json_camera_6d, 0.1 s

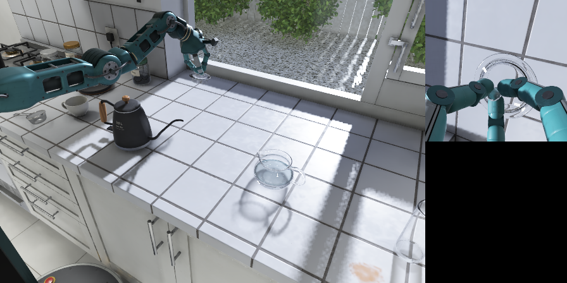R -47 -278 1156, 24 65 72, -76 59 -28, 7, tips 0 -12 152, 9 5 151, -11 6 152. Camera 641, 0 -80 -60
{"arm": {"position": [-0.047, -0.278, 1.156], "rotation": [0.603, 0.487, -0.632, -0.762, 0.586, -0.276], "gripper": 0.007, "thumb": [0.000, -0.012, 0.152], "index": [0.009, 0.005, 0.151], "middle": [-0.011, 0.006, 0.152]}}

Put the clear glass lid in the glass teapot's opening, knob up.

{"arm": {"position": [-0.005, -0.252, 1.123], "rotation": [0.531, 0.511, -0.676, -0.809, 0.543, -0.226], "gripper": 0.000, "thumb": [0.000, -0.001, 0.147], "index": [-0.003, 0.001, 0.145], "middle": [0.004, 0.001, 0.143]}}
